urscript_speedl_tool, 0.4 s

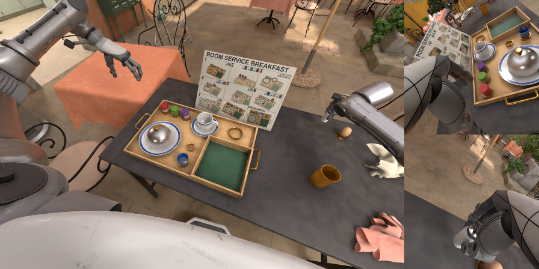R 611 551 509, 1 100 0, 50 0 86, 23, tips 15 31 134, 25 71 135, 7 68 135, -11 45 61. L -333 406 603, 0 100 0, -100 0 9, 95, tips 10 5 134, 26 -106 136, 6 -107 135, -11 -44 71. Base. Head 14 54. Camera 1458, 0 82 58, 100 0 0

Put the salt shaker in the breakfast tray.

speedl(in_tool([0.084, -0.121, -0.107, 0.00, 0.02, -0.22]), a=5) # right
rq_move(236) # right
set_thumb([0.000, 0.003, 0.000]) # right
set_index([0.000, -0.003, 0.000]) # right
set_middle([0.000, 0.000, 0.000]) # right
set_ring([0.000, 0.000, 0.000]) # right
speedl(in_tool([0.000, 0.000, 0.000, 0.00, 0.00, 0.00]), a=5) # left
rq_move(21) # left
set_thumb([0.000, 0.000, 0.000]) # left
set_index([0.000, 0.000, 0.000]) # left
set_middle([0.000, 0.000, 0.000]) # left
set_ring([0.000, 0.000, 0.000]) # left
set_base([0.000, 0.000, 0.000])
set_head([0.00, 0.00])
